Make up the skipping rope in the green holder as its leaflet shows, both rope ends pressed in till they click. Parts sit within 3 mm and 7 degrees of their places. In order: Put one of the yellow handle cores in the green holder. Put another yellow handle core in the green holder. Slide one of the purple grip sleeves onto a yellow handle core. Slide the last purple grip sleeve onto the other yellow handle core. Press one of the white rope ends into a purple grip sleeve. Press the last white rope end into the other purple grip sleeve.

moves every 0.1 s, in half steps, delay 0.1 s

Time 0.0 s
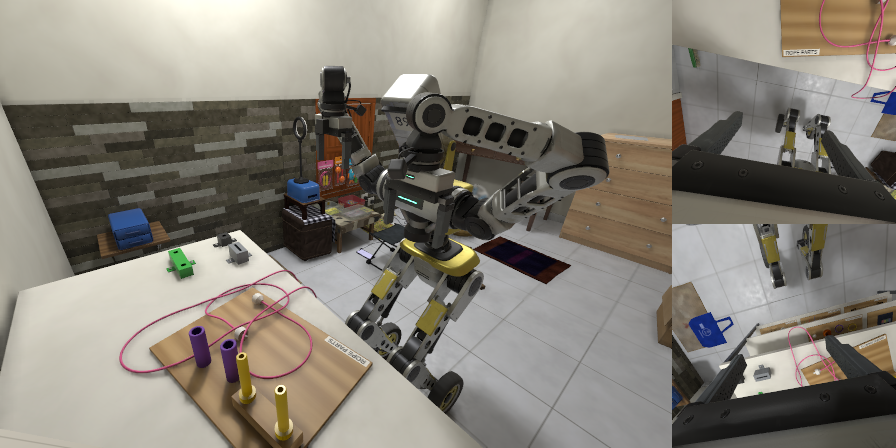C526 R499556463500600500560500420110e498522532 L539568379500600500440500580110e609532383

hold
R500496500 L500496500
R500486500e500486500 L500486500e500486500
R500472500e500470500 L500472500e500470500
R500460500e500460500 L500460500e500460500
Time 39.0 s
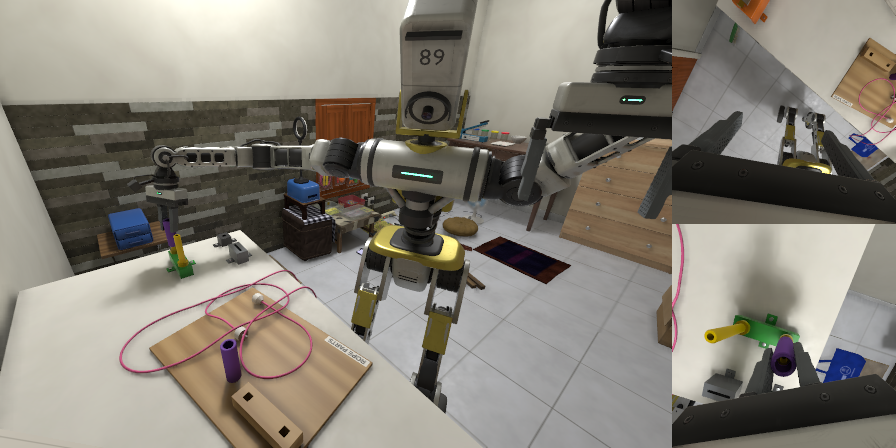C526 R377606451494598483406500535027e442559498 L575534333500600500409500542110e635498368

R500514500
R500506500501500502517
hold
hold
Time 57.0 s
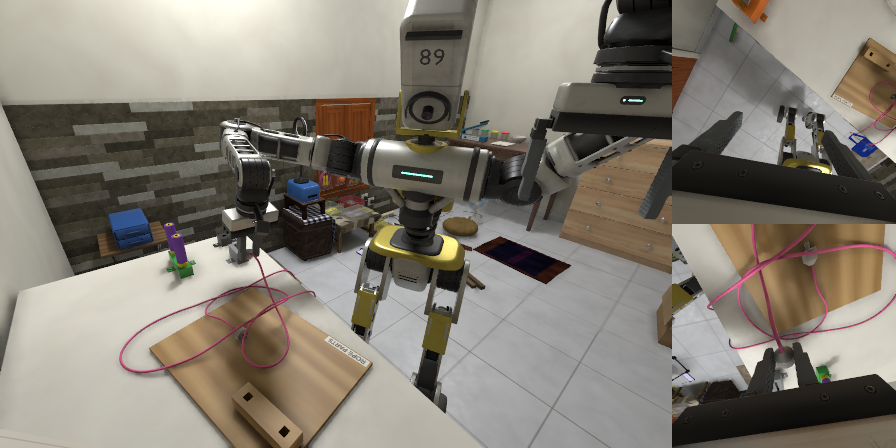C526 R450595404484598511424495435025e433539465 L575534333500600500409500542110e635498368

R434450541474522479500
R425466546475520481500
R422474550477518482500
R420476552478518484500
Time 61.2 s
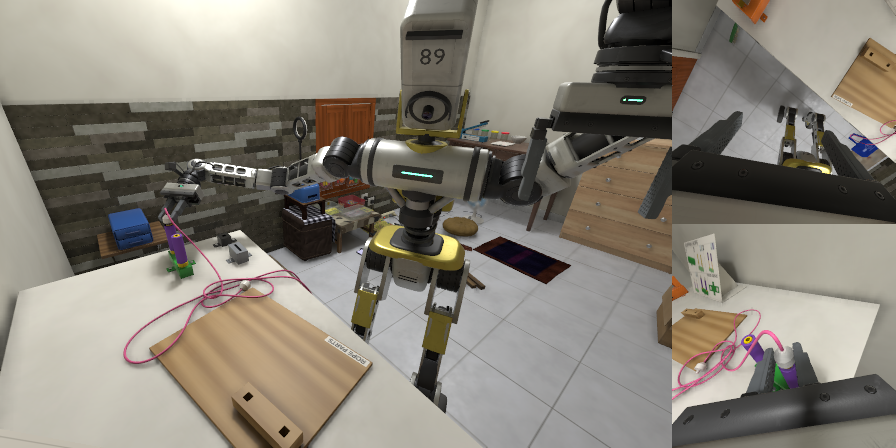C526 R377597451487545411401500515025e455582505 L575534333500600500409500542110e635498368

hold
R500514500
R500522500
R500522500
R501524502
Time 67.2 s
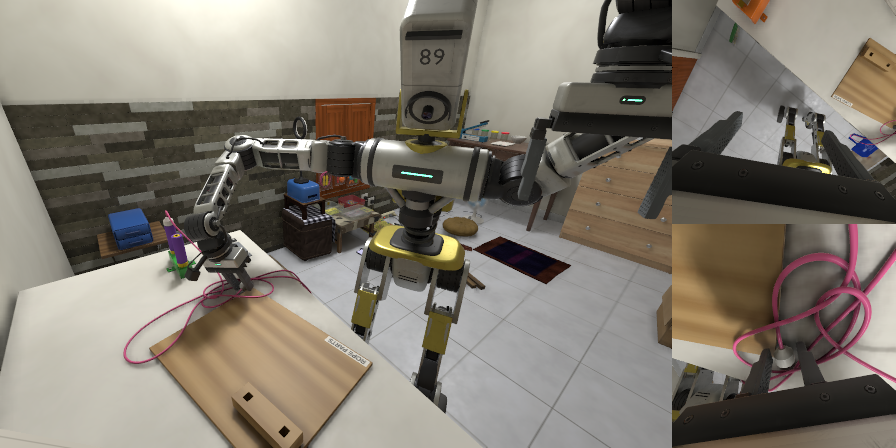C526 R441631416529594518408522533034e433551472 L575534333500600500409500542110e635498368

hold
hold
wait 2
R500478500
R498456501496500501500
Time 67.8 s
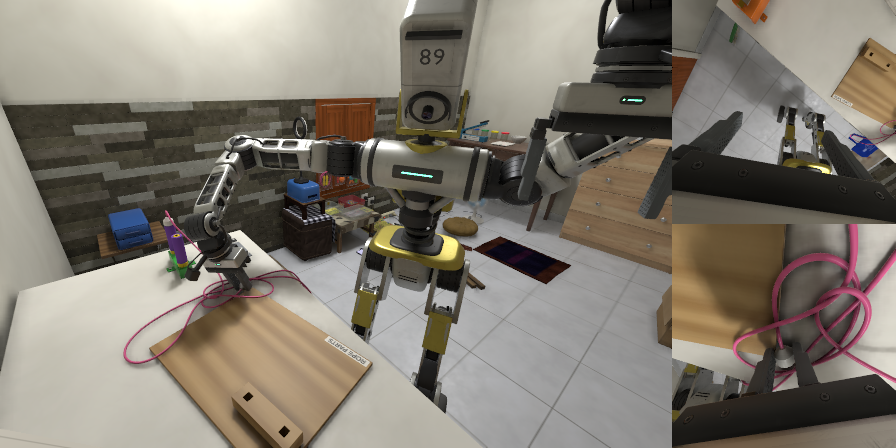C526 R441630416529594518408522533025e433551472 L575534333500600500409500542110e635498368

R491430499486504509500
R487412498475506515500
R482400498467508520500
R478396499461510524500
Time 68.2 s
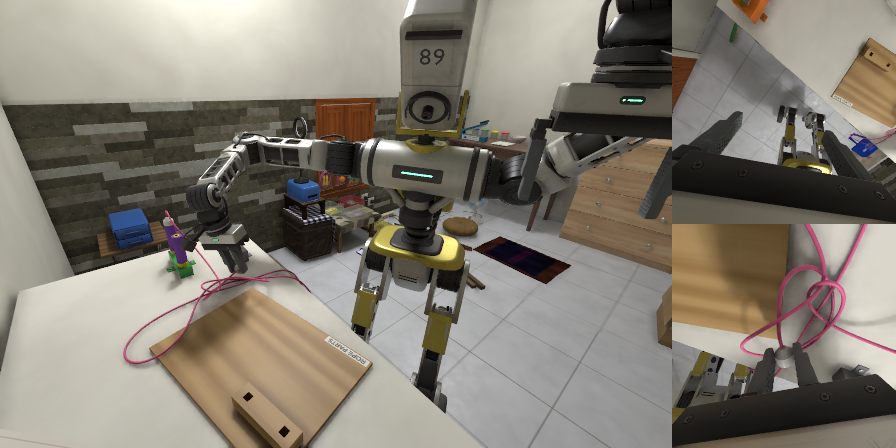C526 R439614416521598504407519533025e435550482 L575534333500600500409500542110e635498368

R471396501460510524500
R462400506458510525500e537532568
R447408512454510526500e543546564
R432418517453512529500
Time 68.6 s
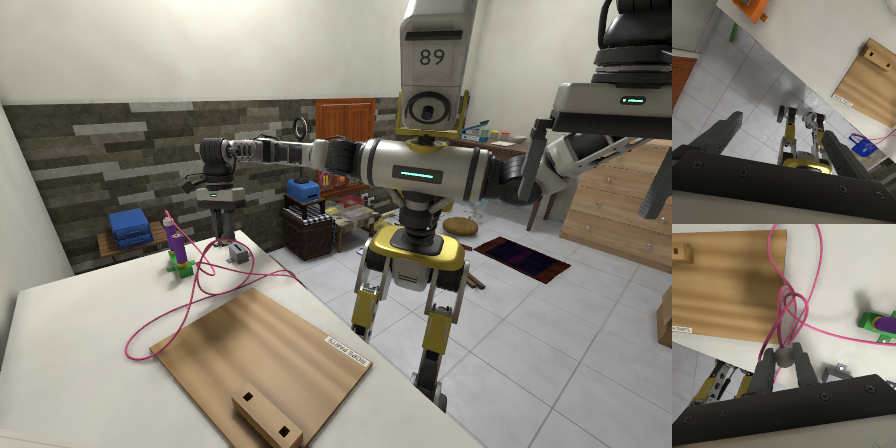C526 R432592416502596472407512535025e442555499 L575534333500600500409500542110e635498368

R418432526455512528500
R410444532456510527500
R406448534456510527500e545550533
R406450534456512527500e539552523
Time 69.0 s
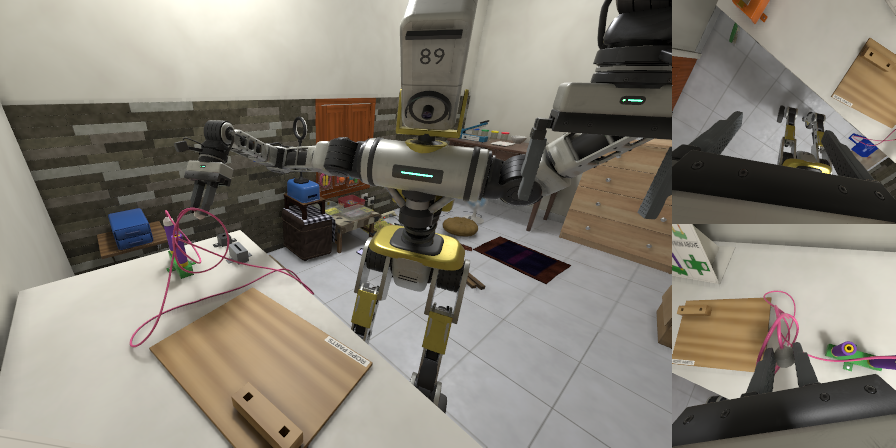C526 R414577422480580443408505540025e453565510 L575534333500600500409500542110e635498368

R408462535455512528500e542556518
R412484534451512529500e549564515
R429526528451512529500e562580509
R448564520455512528500e571594497
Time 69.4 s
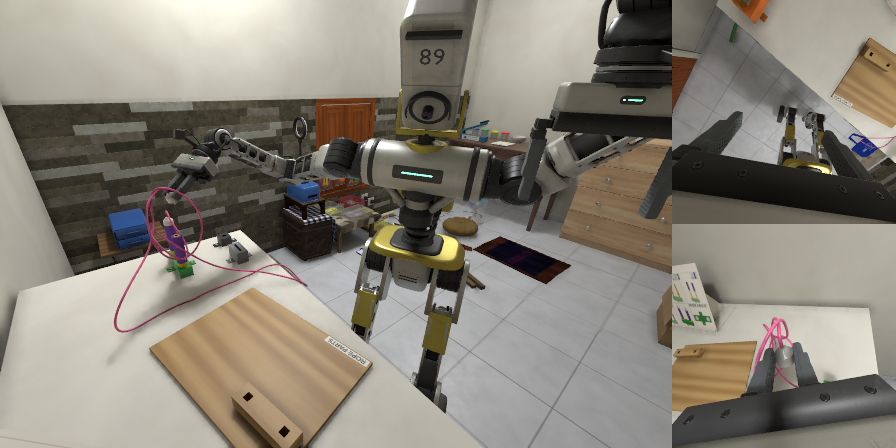C526 R394572430460549422411501546025e462577514 L575534333500600500409500542110e635498368

R470582510465508520500e563576494
R484584503479506513500e545538502
R492566503492504507500e524506509
R499544503e510492511
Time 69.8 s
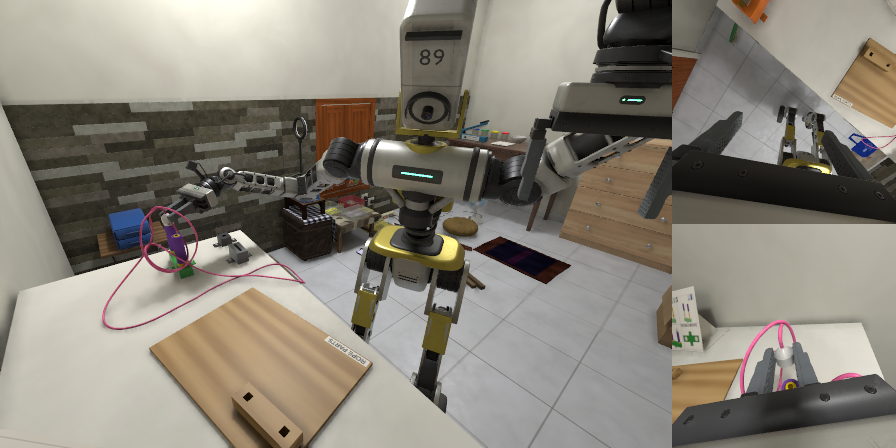C526 R389587431451526417414501551025e474592514 L575534333500600500409500542110e635498368

R501522502e503492508
Re501498502
hold
hold
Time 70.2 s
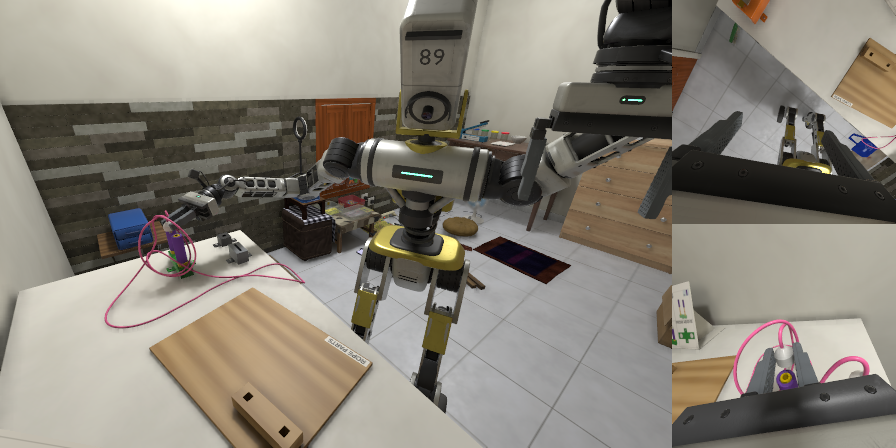C526 R388593432450525417414500551025e476591515 L575534333500600500409500542110e635498368

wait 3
R503500501498500501500
R505500503e506498506
R508500506498500501500e508492510
R511500507498500501500e511494509
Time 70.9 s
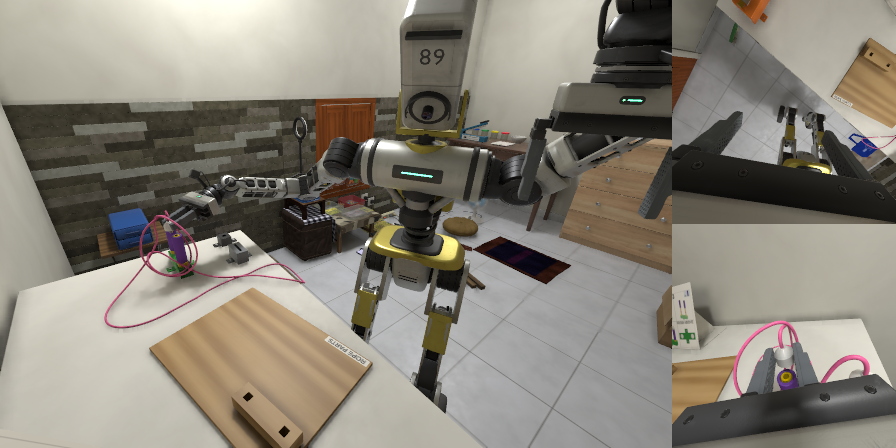C526 R389593432450524417414500551025e477591516 L575534333500600500409500542110e635498368

R511500507498500501500e513498506
R510500505498500501500e511500507
R505504503e506500504
R501508502e503498501
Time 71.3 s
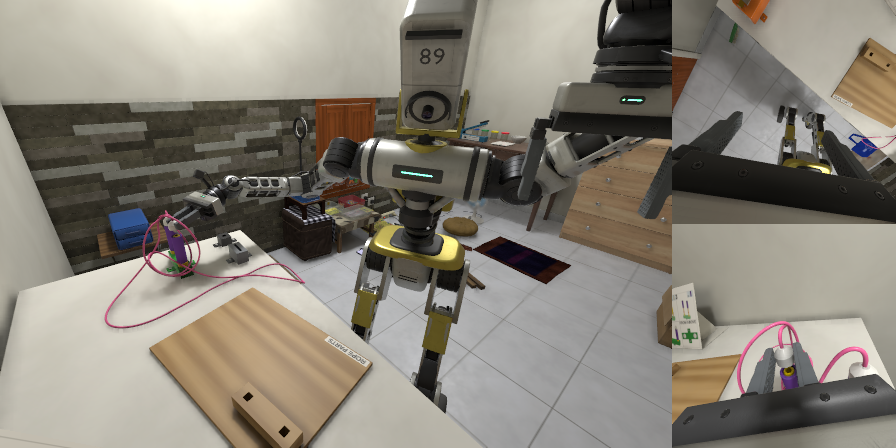C526 R391593434450523416414501551025e479590518 L575534333500600500409500542110e635498368

R500512500e501498502
R500514500e501500502
R500512500e501500502
R500510500e500498500
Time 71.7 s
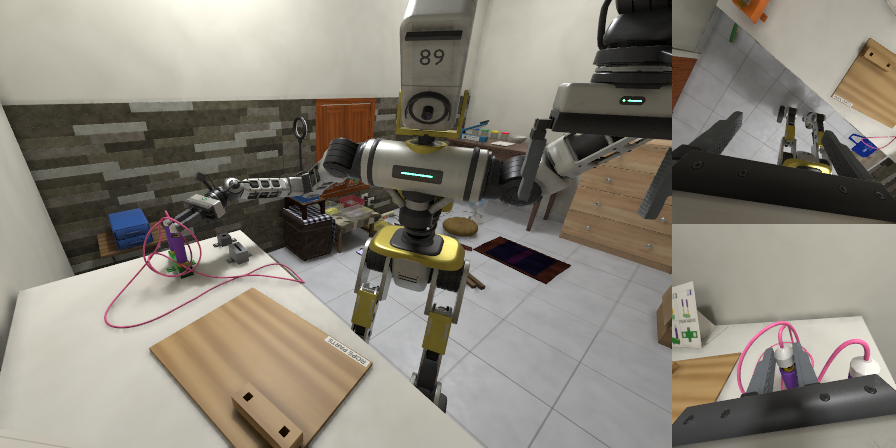C526 R391595434450523416414501551025e479590518 L575534333500600500409500542110e635498368

R500512500e500498500
hold
R500502500500500500500
hold
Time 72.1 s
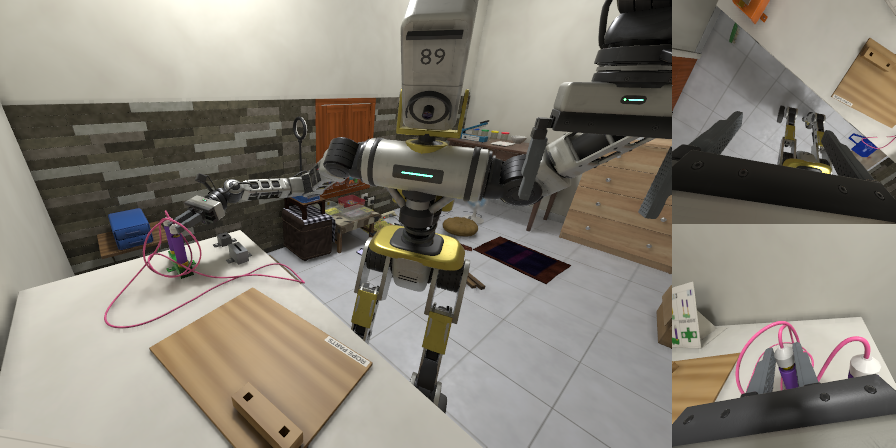C526 R391595434450521416414500551025e479590518 L575534333500600500409500542110e635498368

hold
hold
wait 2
R500500500
R500496500e494484508
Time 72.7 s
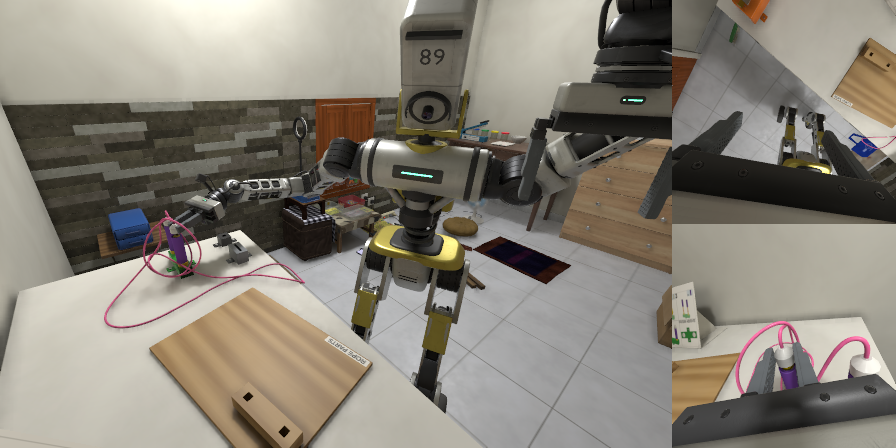C526 R391595434450521416414500551025e480590518 L575534333500600500409500542110e635498368

R499496498502498499500e493478511
R499496498e492482507
hold
R500498500 L500500500
